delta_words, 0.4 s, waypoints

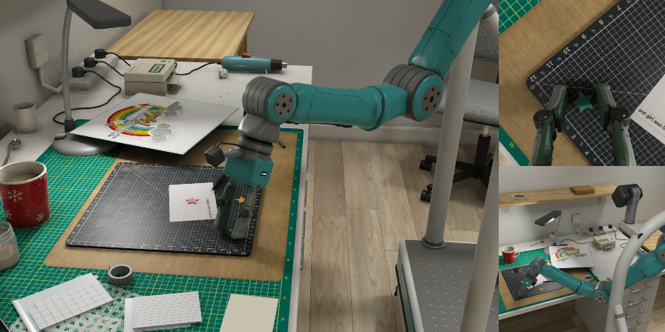R -34 576 916, -29 90 -32, -74 0 68, 33. Camera 1344, 0 45 90, 100 0 0

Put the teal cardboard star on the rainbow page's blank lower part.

R down 3
